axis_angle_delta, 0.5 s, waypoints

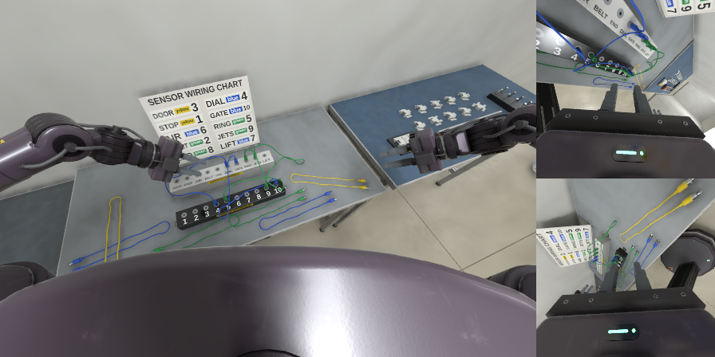R 448 -367 249, 22 65 -73, -54 -54 -64, 28. L 422 211 247, 22 -63 -74, 71 -42 56, 28. Base. Head 0 60. Camera 121 -1 707, 49 0 -87, 0 -100 0

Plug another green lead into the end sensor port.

right position: -0.1 0.0 0.0; rotation: 0.24 -0.95 -0.19 0.1
left position: 1.1 -18.0 -4.9; rotation: -0.10 0.62 0.78 32.5
base: 0.0 0.0 0.0
head: -0.1 0.0
